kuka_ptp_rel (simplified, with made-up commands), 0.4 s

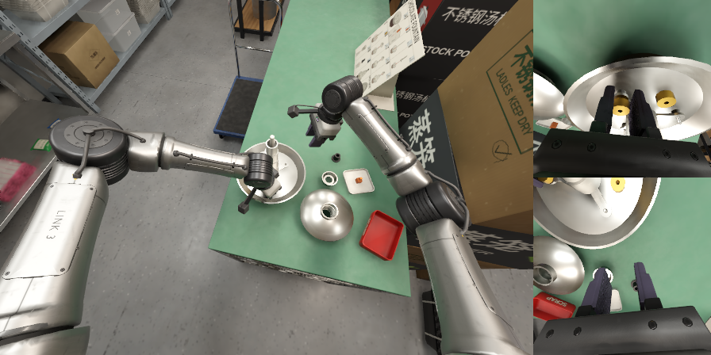R joints 62 20 -53 73 66 -99 -60, 621 -124 189, -4 19 -98, 98 20 0, 33. L joints 86 19 -115 101 71 -57 47, 480 16 91, 14 -13 -98, 68 73 0, 22. Torso joints 468. Base. Camera 221 4 715, 43 3 -90, 6 -100 0

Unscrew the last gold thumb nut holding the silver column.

R: PTP_REL {A1 -0.02, A2 -0.03, A3 -0.02, A4 -0.08, A5 -0.03, A6 0.06, A7 -0.04}
L: PTP_REL {A1 -3.77, A2 -3.92, A3 4.73, A4 -2.17, A5 -3.92, A6 -13.63, A7 49.98}
L: GRIP(0.0)
